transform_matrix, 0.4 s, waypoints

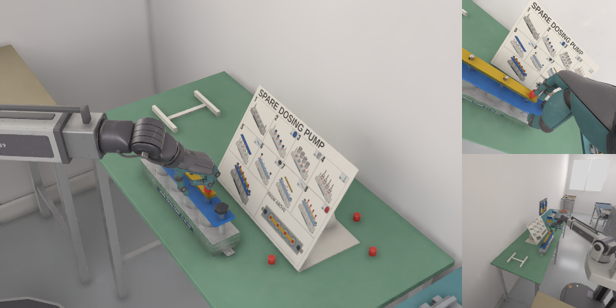R 581 -318 176, 1 0 -100, 100 -4 1, 42, tips 15 19 122, 24 76 123, 6 76 123, -9 31 78, -18 32 70. Base. Camera 87 -1389 1220, 38 68 -63, 87 -49 -1
matrix: 0.044 0.999 0.008 0.581 0.999 -0.044 0.002 -0.318 0.002 0.008 -1.000 0.176; gripper: 0.042; thumb: 0.015 0.019 0.122; index: 0.024 0.076 0.123; middle: 0.006 0.076 0.123; ring: -0.009 0.031 0.078; little: -0.018 0.032 0.070
base: 0.000 0.000 0.000

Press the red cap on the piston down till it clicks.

matrix: 0.044 0.999 0.006 0.582 0.999 -0.044 0.001 -0.319 0.001 0.006 -1.000 0.163; index: 0.023 0.076 0.123; middle: 0.006 0.076 0.122; ring: -0.009 0.030 0.077; little: -0.018 0.033 0.071
